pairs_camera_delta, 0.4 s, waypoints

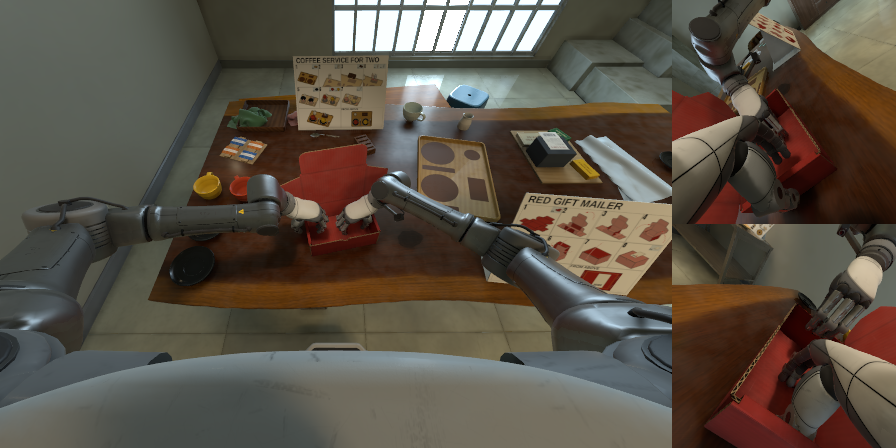R 65 17 866, -3 48 87, -98 17 -12, 49, tips 13 18 134, 25 83 135, 6 84 136, -12 84 132. L -87 18 786, -9 47 88, -97 17 -19, 44, tips 14 -21 134, 25 -81 136, 7 -81 135, -12 -82 131. Base. Head 0 57. Camera 756, 0 -54 -84

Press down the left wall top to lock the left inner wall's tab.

R: position x=+2 y=+5 z=+8 rotation rx=+0.3 ry=+0.7 rz=+0.0 grip=+6 thumb thumb_x=-1 thumb_y=-4 thumb_z=+0 index index_x=+0 index_y=+6 index_z=+1 middle middle_x=+0 middle_y=+0 middle_z=+0 ring ring_x=+0 ring_y=+1 ring_z=+0 | L: position x=+28 y=-19 z=-4 rotation rx=-1.9 ry=-5.6 rz=+3.1 grip=+4 thumb thumb_x=+0 thumb_y=+2 thumb_z=+0 index index_x=+0 index_y=-2 index_z=+0 middle middle_x=+0 middle_y=-2 middle_z=+0 ring ring_x=+0 ring_y=-2 ring_z=+0 | base forward=+0 left=+0 turn_left=+0.0 | head pan=+0.1 tilt=-0.1
